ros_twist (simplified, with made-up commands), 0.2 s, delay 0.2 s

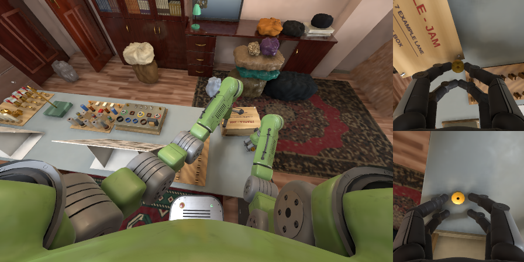R 451 -338 15, 0 0 -100, -24 97 0, 36, tips 18 -26 146, 18 26 147, -18 25 147, -18 -26 146. L 546 -138 130, 0 0 -100, -96 29 0, 18, tips 18 16 147, 18 -18 146, -18 -6 143, -18 6 143. Base. Camera 102 -1 757, 52 1 -85, 2 -100 0

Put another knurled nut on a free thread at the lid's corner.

right_twist: {linear: {x: 0.000, y: 0.001, z: 0.004}, angular: {x: 0.00, y: 0.00, z: 0.00}}
right_gripper: {position: 0.005}
right_thumb: {thumb_x: 0.000, thumb_y: -0.006, thumb_z: 0.000}
right_index: {index_x: 0.000, index_y: -0.004, index_z: -0.011}
right_middle: {middle_x: 0.000, middle_y: -0.002, middle_z: -0.009}
right_ring: {ring_x: 0.000, ring_y: 0.003, ring_z: -0.009}
left_twist: {linear: {x: 0.000, y: 0.000, z: 0.000}, angular: {x: 0.00, y: 0.00, z: 0.00}}
left_gripper: {position: 0.004}
left_thumb: {thumb_x: 0.000, thumb_y: 0.000, thumb_z: 0.000}
left_index: {index_x: 0.000, index_y: 0.000, index_z: 0.000}
left_middle: {middle_x: 0.000, middle_y: 0.000, middle_z: 0.000}
left_ring: {ring_x: 0.000, ring_y: 0.000, ring_z: 0.000}
cmd_vel: {linear: {x: 0.000, y: 0.000}, angular: {z: 0.00}}
